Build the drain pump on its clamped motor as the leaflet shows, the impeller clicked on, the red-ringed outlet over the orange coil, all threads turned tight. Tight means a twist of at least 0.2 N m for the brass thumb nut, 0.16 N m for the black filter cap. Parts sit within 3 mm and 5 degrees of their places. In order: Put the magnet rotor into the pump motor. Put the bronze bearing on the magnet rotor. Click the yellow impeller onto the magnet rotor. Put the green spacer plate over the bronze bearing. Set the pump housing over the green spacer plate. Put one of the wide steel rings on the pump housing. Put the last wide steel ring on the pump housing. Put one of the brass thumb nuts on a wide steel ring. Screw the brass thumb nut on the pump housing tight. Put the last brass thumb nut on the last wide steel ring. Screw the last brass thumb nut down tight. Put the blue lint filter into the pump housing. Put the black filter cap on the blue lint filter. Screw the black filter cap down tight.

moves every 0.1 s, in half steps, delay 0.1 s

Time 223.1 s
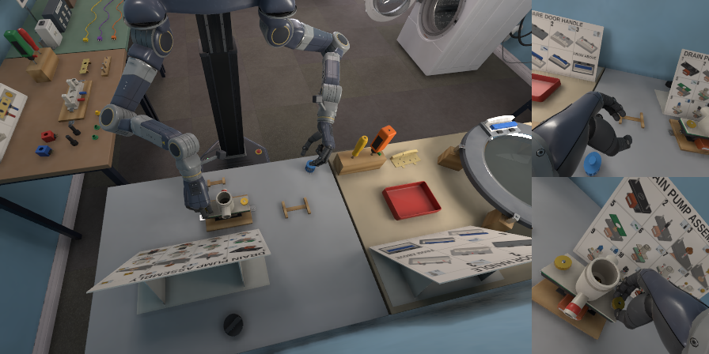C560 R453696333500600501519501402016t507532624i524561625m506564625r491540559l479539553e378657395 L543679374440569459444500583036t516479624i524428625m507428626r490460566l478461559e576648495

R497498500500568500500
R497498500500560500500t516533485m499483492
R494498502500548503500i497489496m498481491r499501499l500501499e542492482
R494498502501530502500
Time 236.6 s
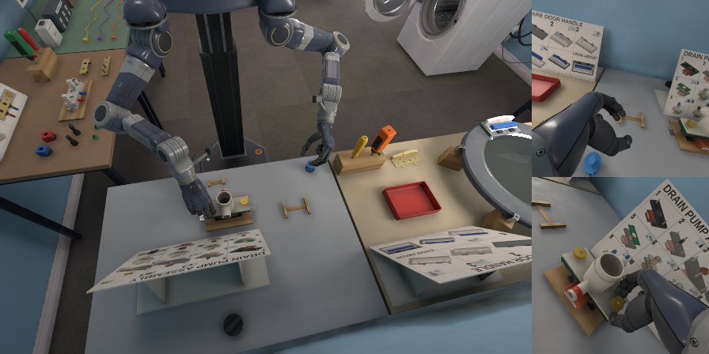C560 R453696332499600500557500418036t515521625i523572625m506572625r490540566l479539560e373655396 L543679374440569459444500583036t516479624i524428625m507428626r490460566l478461559e576648495

Rt500502500m500498500
Rt500511500i500491501m500490500
Rt500513500i500489501m500488500
Rt500513500i500488500m500488500
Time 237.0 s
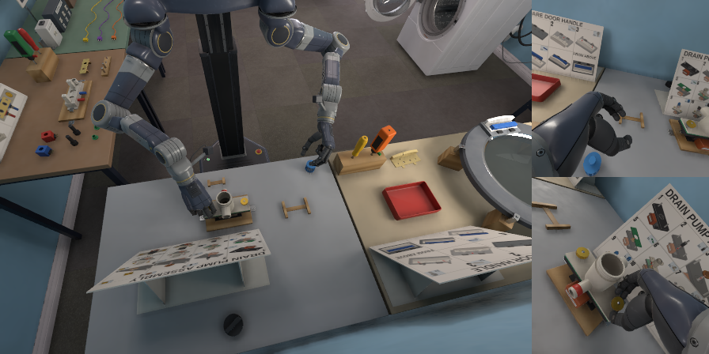C560 R453695332500600500558500419026t515527625i523568626m506567626r490540566l479539560e373654396 L543679374440569459444500583036t516479624i524428625m507428626r490460566l478461559e576648495

R498500501500498500500t500505498i500498498m500498498l500500499
R500500503t502517493i499494497m500492495r500500498l500500498
Rt503526489i498491496m500488493r500500497l500500497
Rt502522491i499492497m500489495r500500497
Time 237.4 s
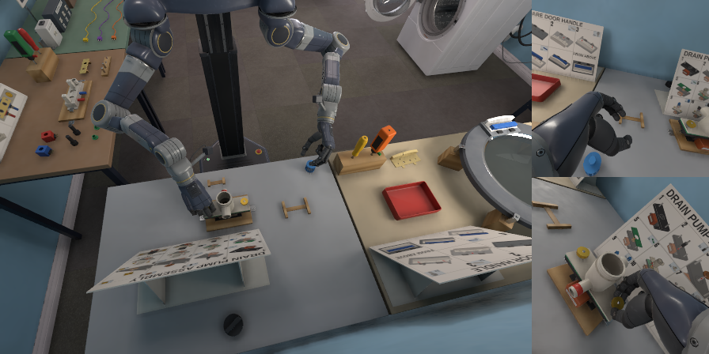C560 R453696332499600500559500419017t515531624i524563625m506564625r490540565l479539558e373654396 L543679374440569459444500583036t516479624i524428625m507428626r490460566l478461559e576648495

Rt502523492i499490497m499487495r500500497l501500497
R501498502500512500500t502522492m499488495r500500497
R501498502500526500500i498491497r500500497l501501498
R501498502500536500500t502523491m500488495r500500497l500500498
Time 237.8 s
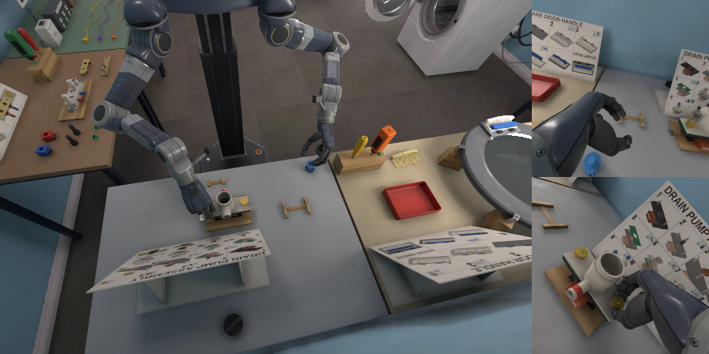C560 R453696333500600500551501414016t514531624i524562625m506563625r491540561l479540555e374655396 L543679374440569459444500583036t516479624i524428625m507428626r490460566l478461559e576648495

R500498500500546500500t504527489i498490496m500486494r500500497l500500498
R498498501500552500500t506530488i498488496m500484493l500500498e528506487
R497498500500556500500t509532486i497488496m499483492r499501498l500501498
R497496500498556501500t511531486
